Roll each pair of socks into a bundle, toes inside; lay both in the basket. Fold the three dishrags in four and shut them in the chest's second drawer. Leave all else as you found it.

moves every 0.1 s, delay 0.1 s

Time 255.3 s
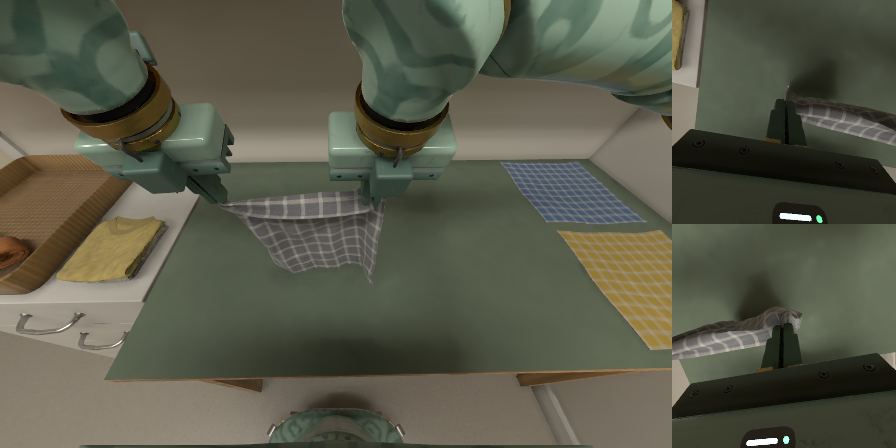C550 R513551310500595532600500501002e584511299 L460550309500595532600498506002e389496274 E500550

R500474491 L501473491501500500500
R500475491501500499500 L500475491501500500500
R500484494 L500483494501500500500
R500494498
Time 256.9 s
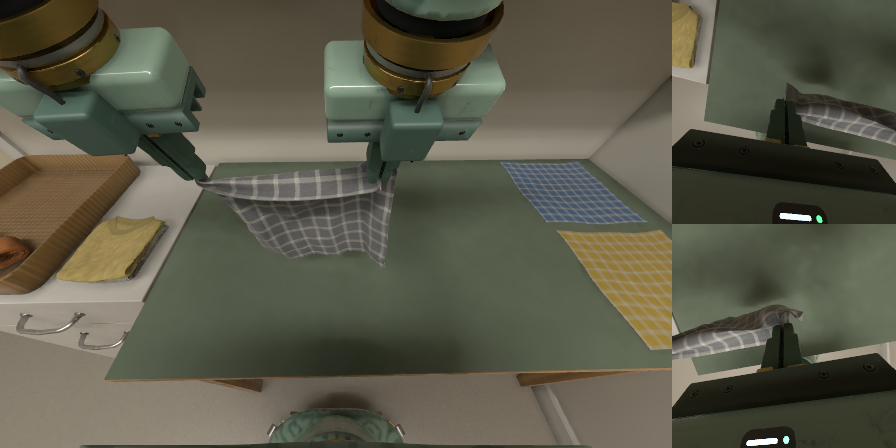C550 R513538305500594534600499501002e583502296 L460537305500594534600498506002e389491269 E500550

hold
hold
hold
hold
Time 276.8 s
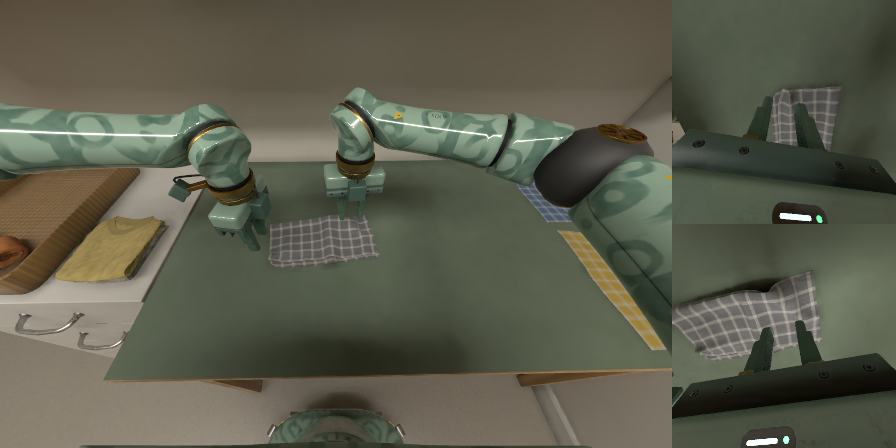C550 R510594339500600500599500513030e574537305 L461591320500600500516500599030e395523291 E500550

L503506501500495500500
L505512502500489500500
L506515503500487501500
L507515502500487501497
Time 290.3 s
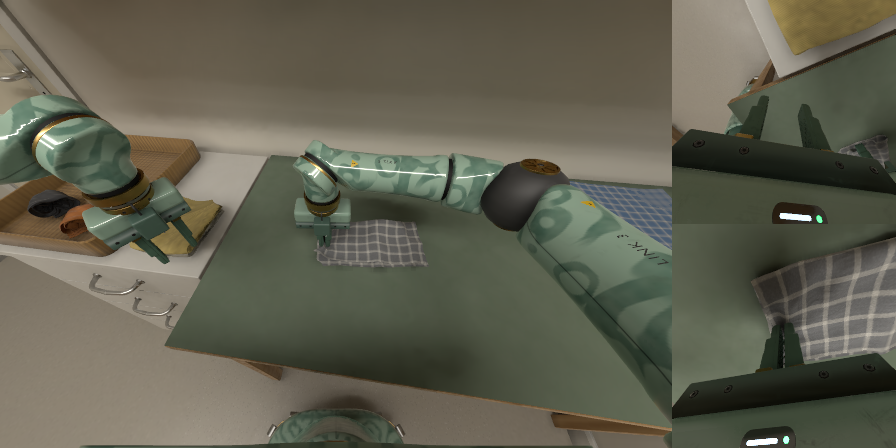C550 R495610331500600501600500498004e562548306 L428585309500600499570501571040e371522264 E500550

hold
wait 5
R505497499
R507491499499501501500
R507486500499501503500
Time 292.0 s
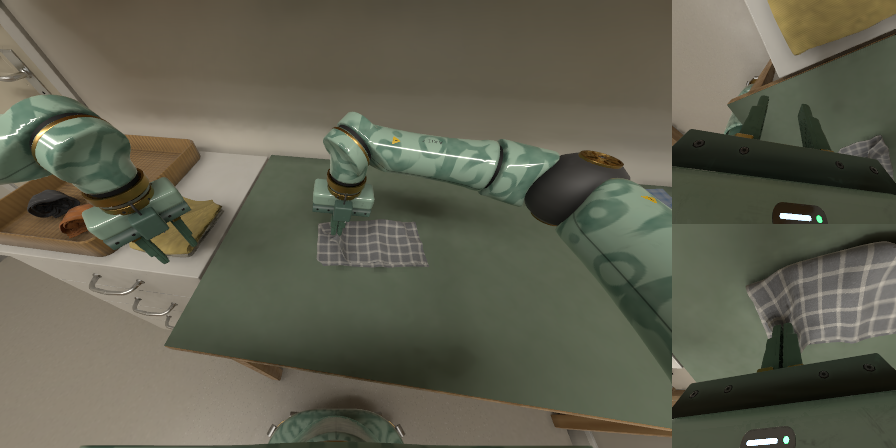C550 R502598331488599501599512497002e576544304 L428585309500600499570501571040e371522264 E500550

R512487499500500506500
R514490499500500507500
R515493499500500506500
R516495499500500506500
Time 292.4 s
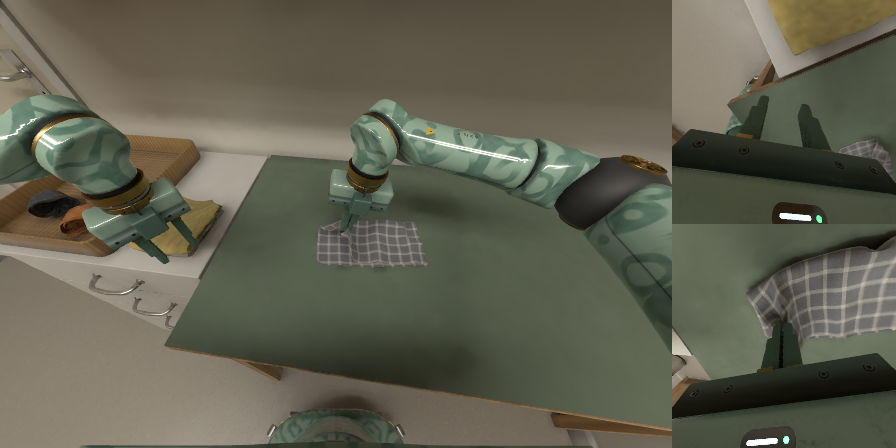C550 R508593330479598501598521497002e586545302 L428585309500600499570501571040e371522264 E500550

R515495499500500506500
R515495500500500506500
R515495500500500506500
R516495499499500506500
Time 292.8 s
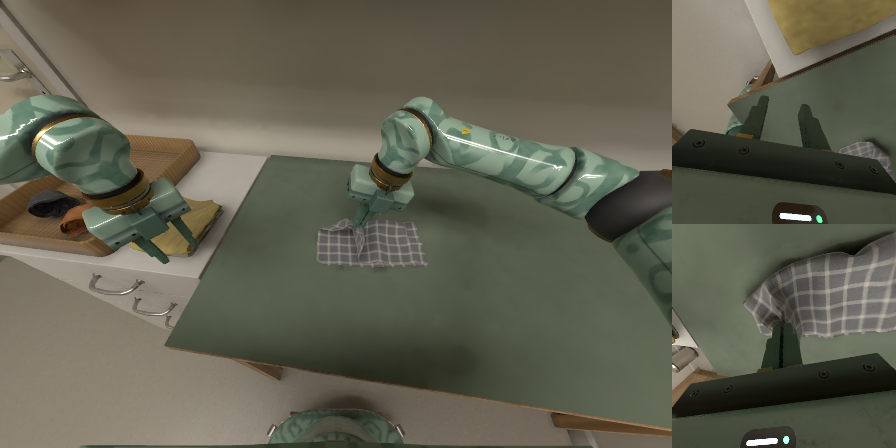C550 R514591330471596501596529497002e595546298 L428585309500600499570501571040e371522264 E500550

R515495499499500506500
R509496500
R503499499
hold
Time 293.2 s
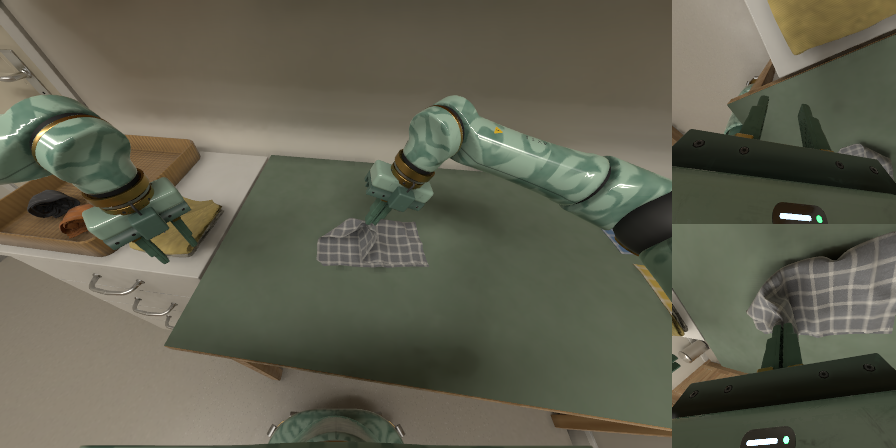C550 R520590330463593500593537497002e601548294 L428585309500600499570501571040e371522264 E500550

hold
hold
hold
hold
R492501499501500498500
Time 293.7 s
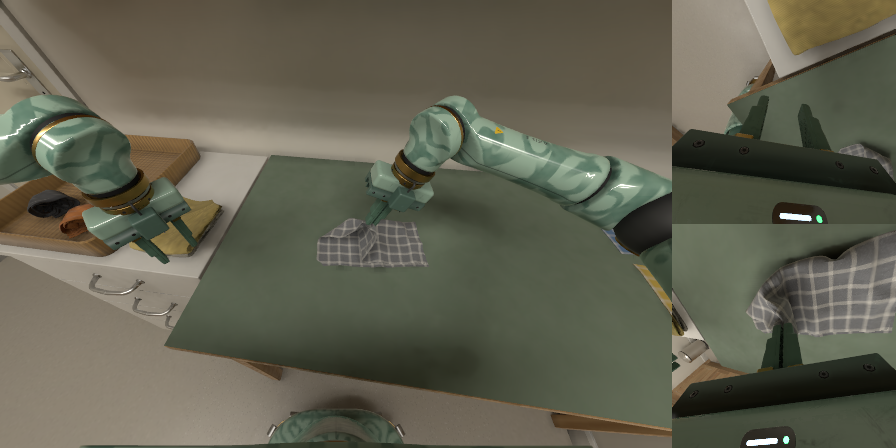C550 R520590330464593500593536497002e601548294 L428585309500600499570501571040e371522264 E500550

R485503498501500495500
R481504497500500493500
R481503498500500493500
R481503497500500493500
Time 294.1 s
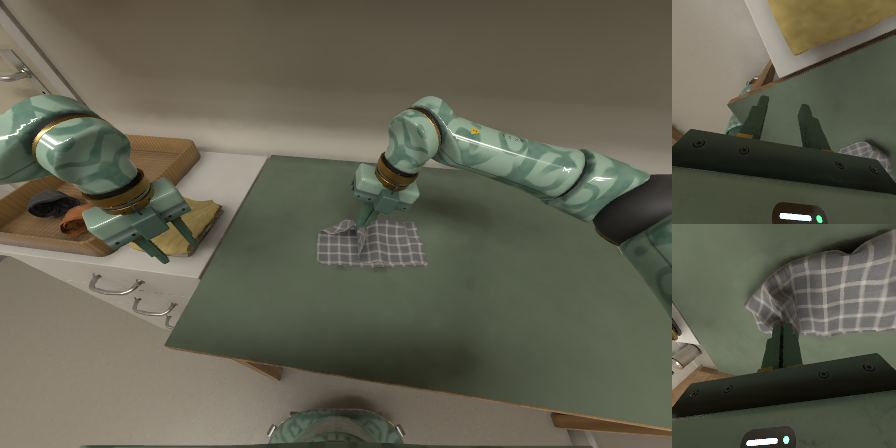C550 R514591330471596500596529497002e596547297 L428585309500600499570501571040e371522264 E500550

R481503497501500493500
R481504497501500493500
R482504498500500493500
R484506498500500494500
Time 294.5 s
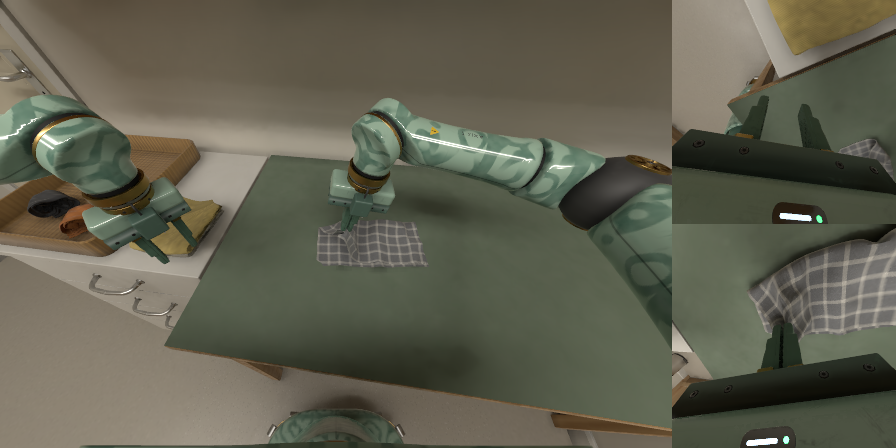C550 R506593329481598501598520497002e585544302 L428585309500600499570501571040e371522264 E500550

R487509499500500495500
R488510499500500495500
R489511499500500494500
R488510499500500494500
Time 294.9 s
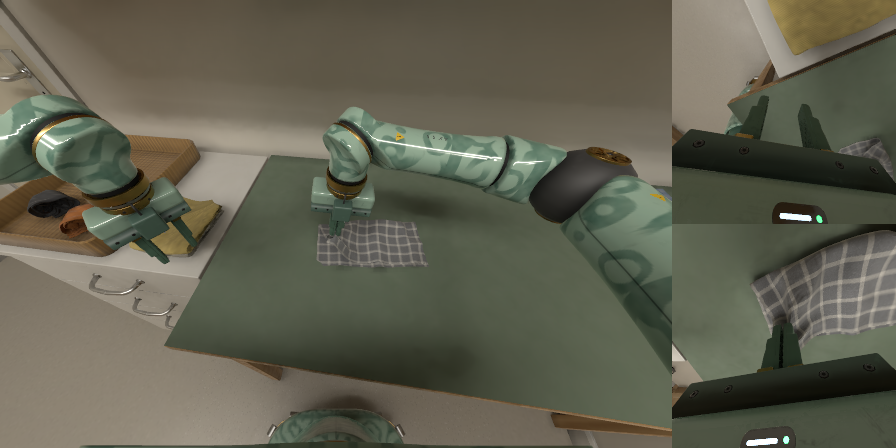C550 R500597328489599500599511497002e576543305 L428585309500600499570501571040e371522264 E500550

R489510499500500495500
R492511500501500496500
R496513502501500496500
R497513503500500496500
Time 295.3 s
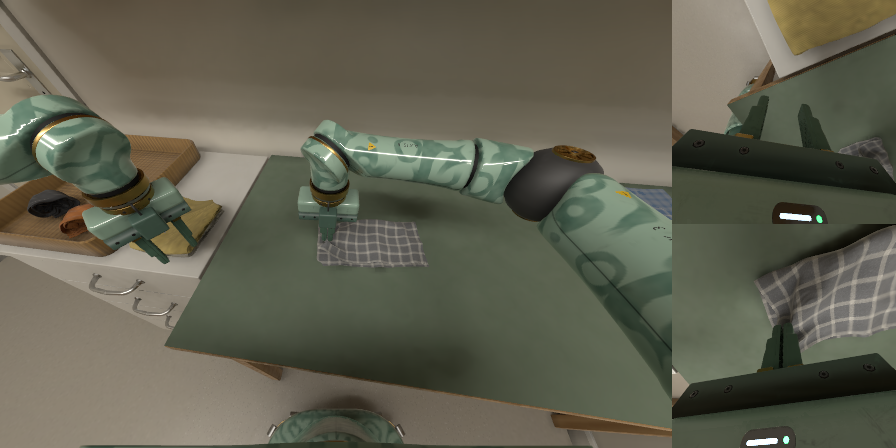C550 R496601329496600501600504497002e568543306 L428585309500600499570501571040e371522264 E500550

R498512504500500496500
R499509503
R501507502
R502506501
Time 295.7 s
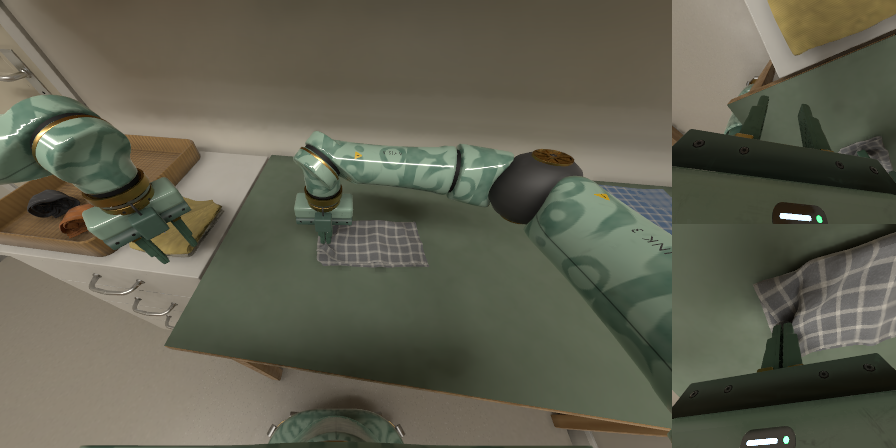C550 R496606330500600501600500497002e563545306 L428585309500600499570501571040e371522264 E500550

R502506501
R501504501
hold
hold
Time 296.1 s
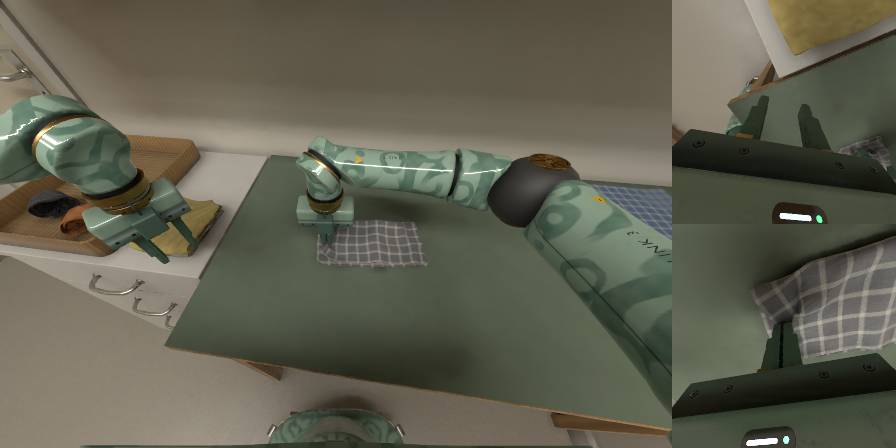C550 R496608331500600501600500497002e564546306 L428585309500600499570501571040e371522264 E500550

hold
R499499499500500500510
R499499499500500499509
R498499499499500498500
R498499500499500498505
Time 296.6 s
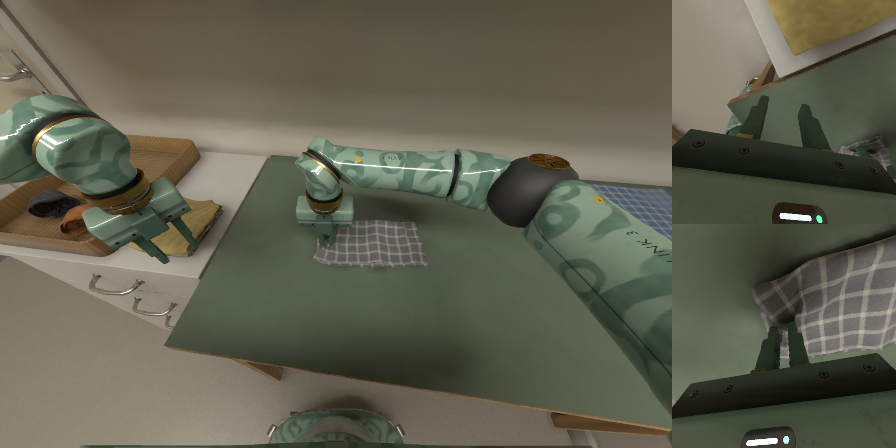C550 R496608331500600501600500497011e563546306 L428585309500600499570501571040e371522264 E500550

R498499500
R499499499500500499506
R499499499
R498500499500500498505
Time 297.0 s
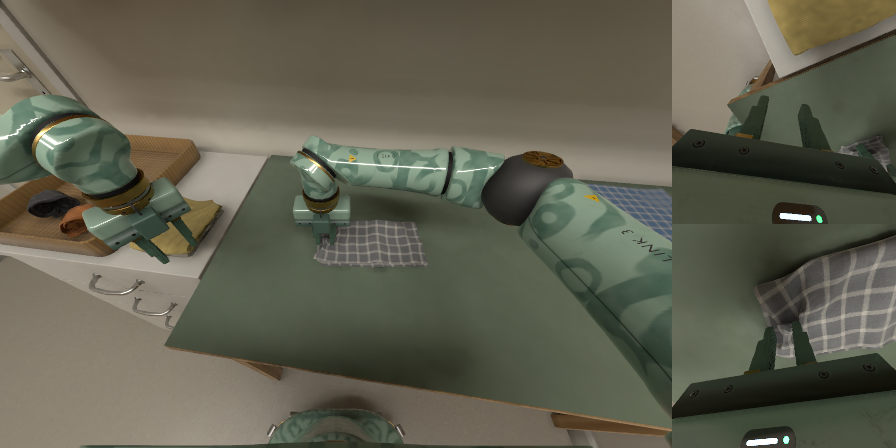C550 R495608331503600500600497497022e561545306 L428585309500600499570501571040e371522264 E500550

R498500499
R498499500500500499500
R499499500500500499500
hold
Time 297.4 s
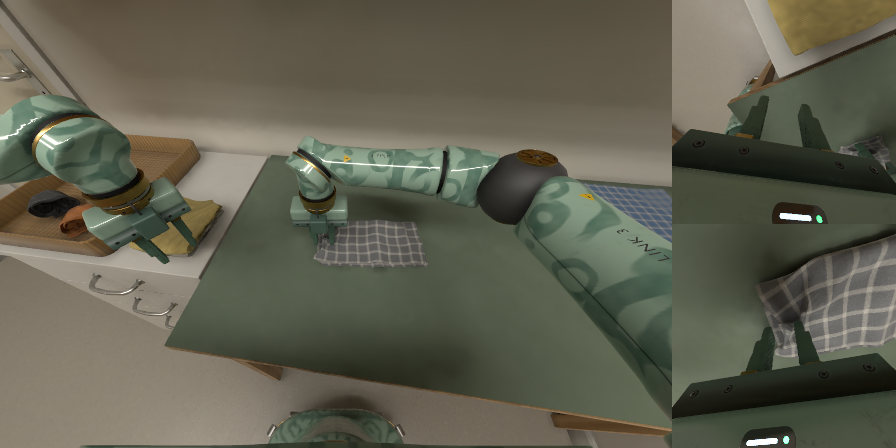C550 R494608331505600499600495497027e559545306 L428585309500600499570501571040e371522264 E500550

R500502499
R500504500
hold
hold
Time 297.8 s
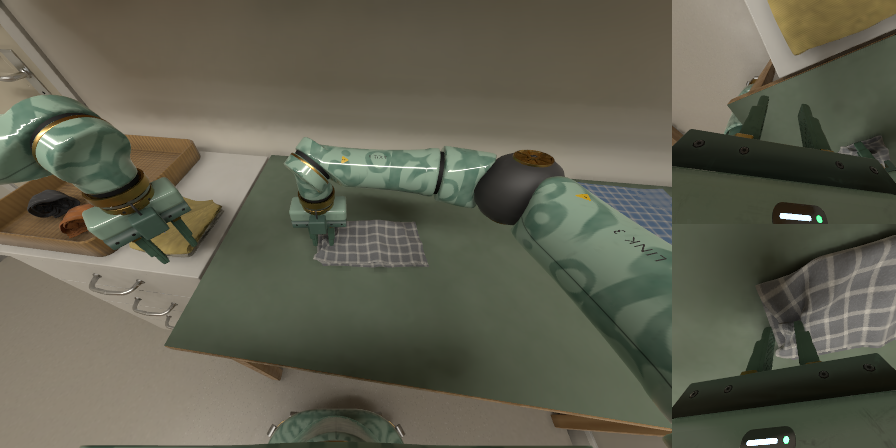C550 R494609331505600499600495497027e558545306 L428585309500600499570501571040e371522264 E500550

hold
R501500499
R501502499
R500503499
R500503499
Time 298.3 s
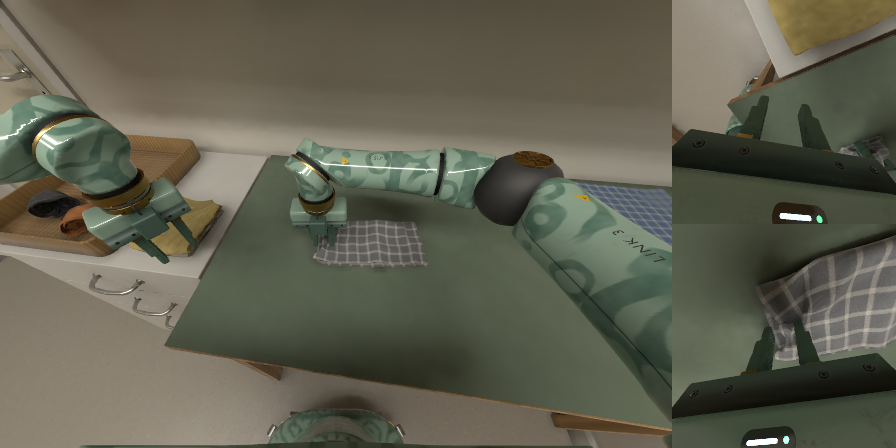C550 R494610331505600499600495498027e558545306 L428585309500600499570501571040e371522264 E500550

R500504499
hold
hold
hold
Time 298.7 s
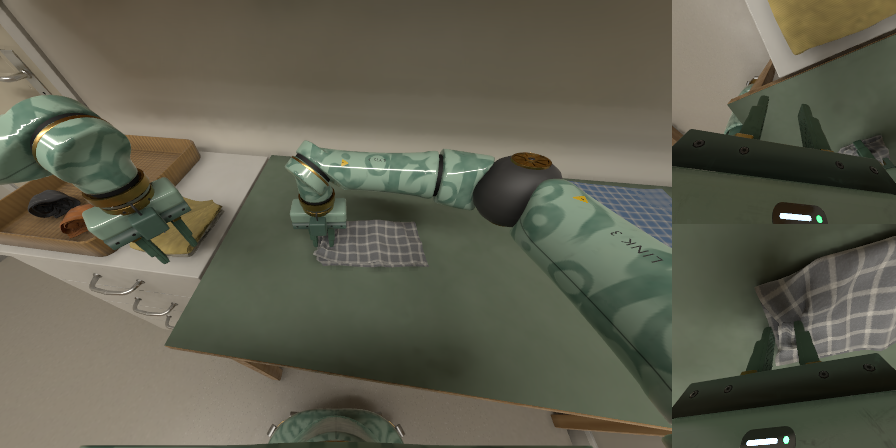C550 R494610331505600500600495498027e558546306 L428585309500600499570501571040e371522264 E500550

hold
R500503499
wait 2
R501503499500500500495
hold
R502503499499500500490
hold
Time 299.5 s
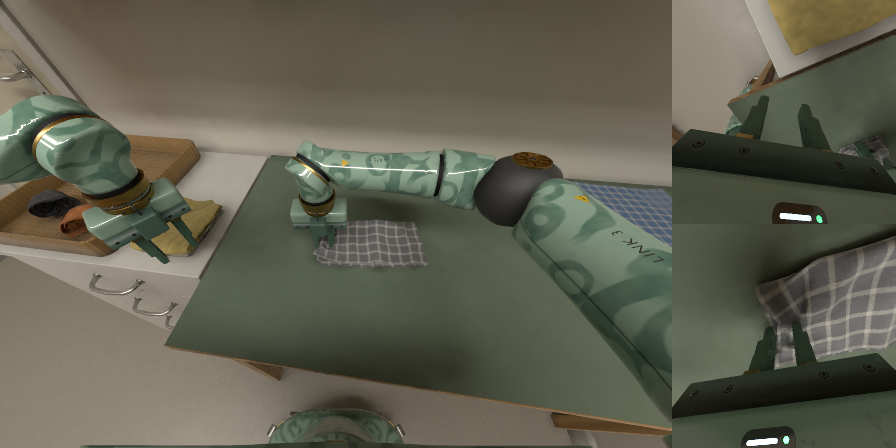C550 R495610331505600500600495497018e559546306 L428585309500600499570501571040e371522264 E500550

R502503499500500500497
hold
R502503499499500500495
R503503499499500500500
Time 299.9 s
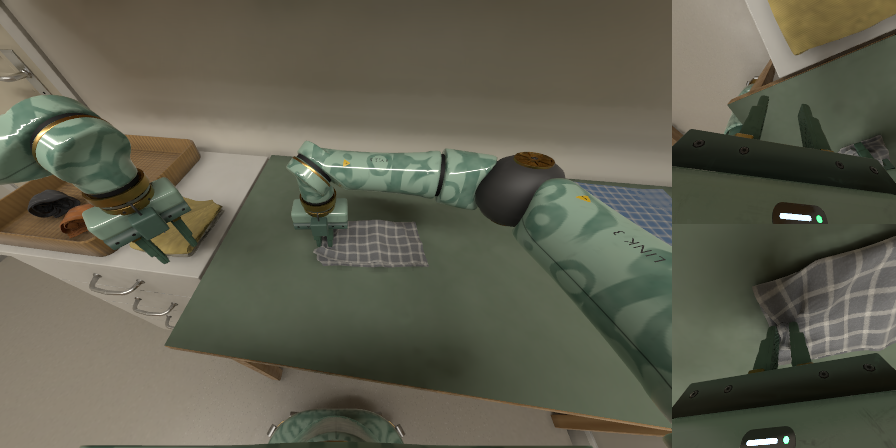C550 R495610331505600500600495498012e559545306 L428585309500600499570501571040e371522264 E500550

R503503500500500500497
hold
R503503500499500500497
R504503500
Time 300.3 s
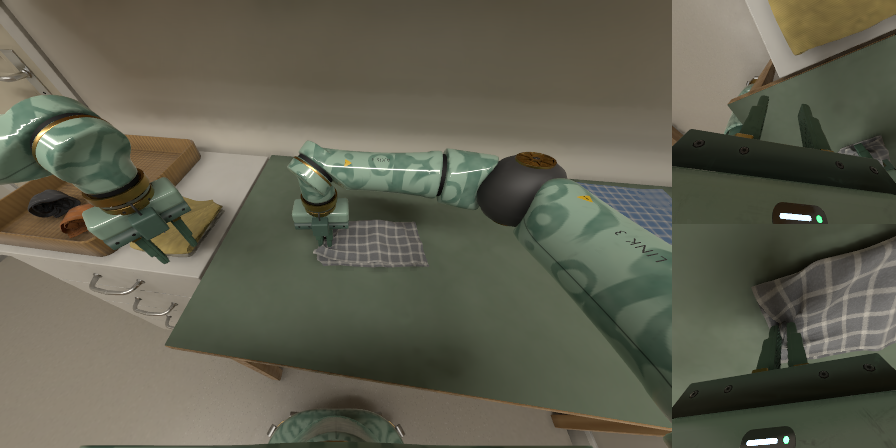C550 R495610331505600500600495498008e560545306 L428585309500600499570501571040e371522264 E500550

hold
R504504500500501500500
hold
R503503500
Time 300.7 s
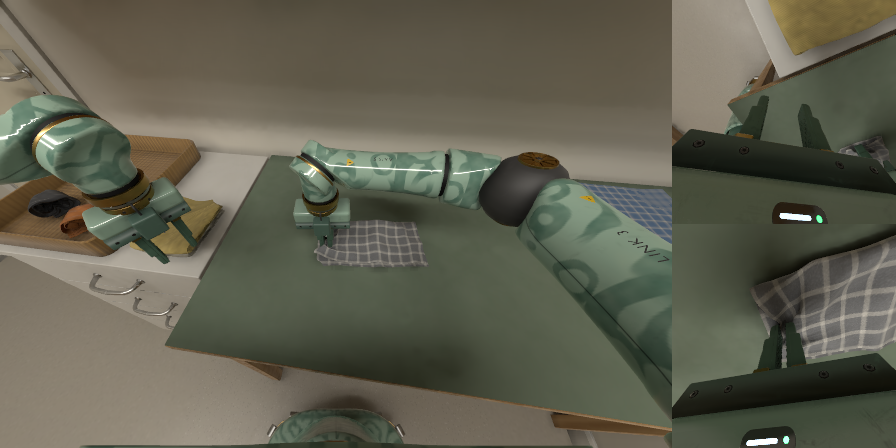C550 R496610331504600500600496498007e560546306 L428585309500600499570500571040e372522264 E500550

hold
hold
R502503501500500499490
hold
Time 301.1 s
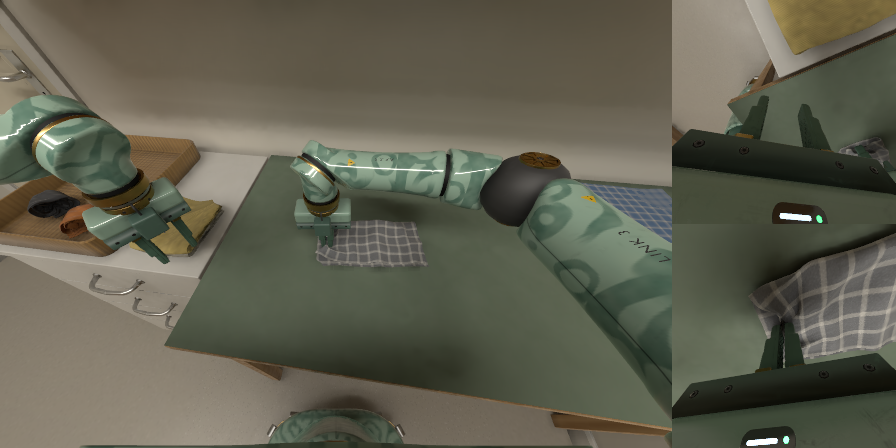C550 R496610330505600499600495497005e561546306 L428585309500600499570501571040e371522264 E500550

R500503500500500500500
R500503500
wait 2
R501498500500500502500
R502493500500500503500
